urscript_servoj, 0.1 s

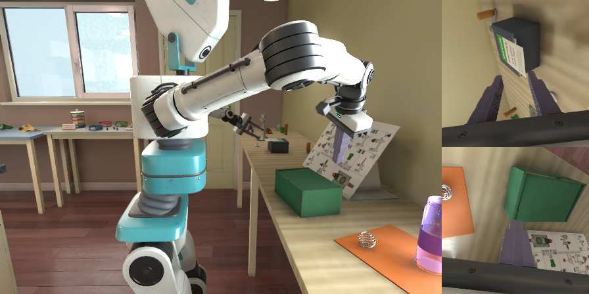R joints 117 43 -112 94 -59 63 34, 524 -130 211, 14 40 -91, -20 91 37, 0. L joints 124 100 -137 70 116 -15 -131, 484 779 121, 83 30 -47, -50 2 -87, 46. Torso joints 383. Base. Camera 135 -845 420, 6 97 -23, 100 -6 0
servoj([2.0443, 0.7435, -1.9589, 1.6341, -1.0366, 1.1027, 0.5870]) # right
rq_move(255) # right
servoj([2.1617, 1.7510, -2.3991, 1.2252, 2.0286, -0.2568, -2.2831]) # left
rq_move(164) # left
set_torso([0.383])
set_base([0.000, 0.000, 0.0000])

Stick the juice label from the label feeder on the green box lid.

servoj([2.1794, 1.7423, -2.4317, 1.2187, 2.0532, -0.2448, -2.2984]) # left
set_base([0.000, 0.000, 0.0003])
